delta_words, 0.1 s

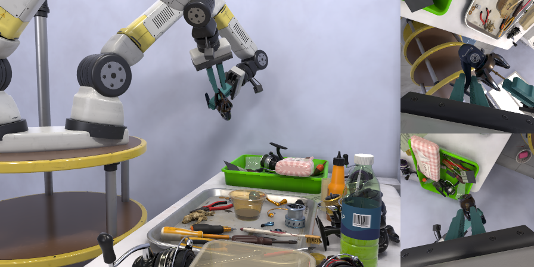R 58 -12 1127, 24 76 61, -93 36 -9, 15. L 45 43 1212, -59 58 -56, 9 -65 -76, 13. Camera 314, 0 12 99, 100 -1 0

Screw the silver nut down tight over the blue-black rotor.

R left 17 up 14 near 42 tipaway 0 L right 2 down 3 near 4 tipaway 1 ccw 1 close 13
